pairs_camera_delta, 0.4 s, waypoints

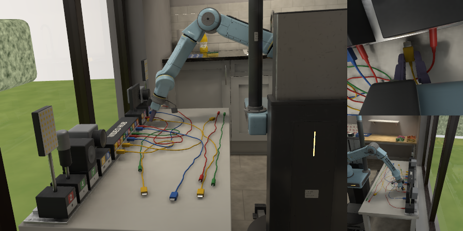R -104 15 1613, -34 89 30, 15 -26 95, 18. Base. Camera 469, -6 -96 -26

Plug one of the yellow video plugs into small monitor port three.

position x=+0 y=+2 z=+1 rotation rx=+0.0 ry=+0.1 rz=+0.0 grip=-17 | base forward=+0 left=+0 turn_left=+0.0
